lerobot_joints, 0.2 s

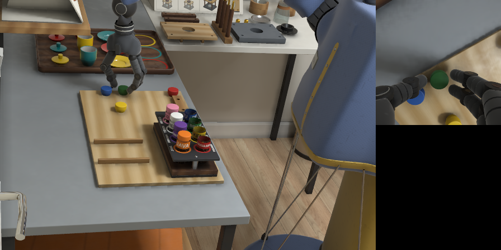R joints 122 27 -125 106 -64 25 7, 737 -130 47, -7 2 -100, -93 36 7, 39, tips 0 -32 176, 15 30 178, -15 30 178. Torso joints 508. Base. Camera 727 1701 960, -10 -86 -49, -99 4 13
{"j1.pos": 121.6, "j2.pos": 27.4, "j3.pos": -125.1, "j4.pos": 106.3, "j5.pos": -63.7, "j6.pos": 25.1, "j7.pos": 6.5, "grip.pos": 26, "thumb_x.pos": 0.0, "thumb_y.pos": -31.8, "thumb_z.pos": 176.3, "index_x.pos": 15.2, "index_y.pos": 30.1, "index_z.pos": 177.9, "middle_x.pos": -15.2, "middle_y.pos": 30.1, "middle_z.pos": 178.2, "t1.pos": 507.9, "forward.pos": 0.0, "left.pos": 0.0, "turn_left.pos": 0.0}

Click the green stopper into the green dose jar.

{"j1.pos": 120.9, "j2.pos": 27.6, "j3.pos": -125.2, "j4.pos": 106.5, "j5.pos": -63.3, "j6.pos": 24.1, "j7.pos": 6.7, "grip.pos": 20, "thumb_x.pos": 0.0, "thumb_y.pos": -28.3, "thumb_z.pos": 176.3, "index_x.pos": 15.2, "index_y.pos": 25.7, "index_z.pos": 177.9, "middle_x.pos": -15.2, "middle_y.pos": 25.7, "middle_z.pos": 178.2, "t1.pos": 508.0, "forward.pos": 0.0, "left.pos": 0.1, "turn_left.pos": 0.0}
